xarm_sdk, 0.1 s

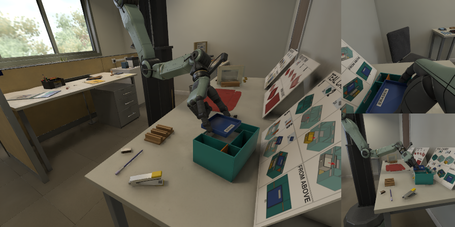R 352 621 907, 9 61 -79, 97 -22 -6, 66, tips 19 -3 150, 20 111 151, 8 54 76, -13 52 67. Base. Camera 820 756 1154, -75 -52 -41, -55 84 -7
arm.set_servo_cartesian([352.2, 620.9, 907.0, -175.5, -38.0, 74.3])
arm.set_gripper_position(490)
arm.move_thumb(19.4, -3.1, 149.7)
arm.move_index(19.8, 110.7, 150.5)
arm.move_middle(8.5, 54.2, 75.8)
arm.move_ring(-13.4, 52.1, 67.4)
base.move(0.0, 0.0, 0.0)

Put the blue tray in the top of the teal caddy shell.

arm.set_servo_cartesian([355.3, 627.3, 905.9, -175.5, -38.9, 76.0])
arm.set_gripper_position(378)
arm.move_thumb(19.7, 8.2, 151.2)
arm.move_index(19.7, 100.2, 151.8)
arm.move_middle(8.5, 53.8, 76.0)
arm.move_ring(-13.4, 52.2, 67.4)
